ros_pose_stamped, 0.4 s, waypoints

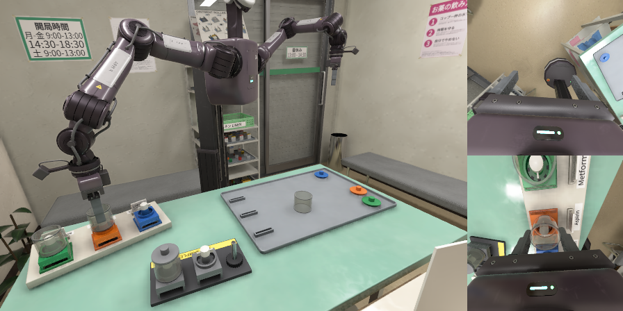R -87 -723 110, 0 0 -100, -85 53 0, 56. L 483 284 376, 0 0 -100, 0 -100 0, 110. Base. Camera 465 -1060 452, -37 86 -35, 93 38 -5
right_pose: {position: {x: -0.0873, y: -0.7228, z: 0.1098}, orientation: {x: 0.487, y: -0.873, z: 0.001, w: 0.002}}
right_gripper: {position: 0.0564}
left_pose: {position: {x: 0.4827, y: 0.2843, z: 0.3764}, orientation: {x: -1.000, y: 0.000, z: 0.001, w: 0.001}}
left_gripper: {position: 0.1100}
base: {forward: 0.0000, left: 0.0000, turn_left: 0.000}

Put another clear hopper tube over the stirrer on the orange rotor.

right_pose: {position: {x: -0.0856, y: -0.7237, z: 0.1005}, orientation: {x: 0.487, y: -0.873, z: 0.001, w: 0.002}}
right_gripper: {position: 0.0465}
left_pose: {position: {x: 0.4829, y: 0.2843, z: 0.3763}, orientation: {x: -1.000, y: 0.000, z: 0.000, w: 0.001}}
base: {forward: 0.0000, left: 0.0001, turn_left: 0.000}
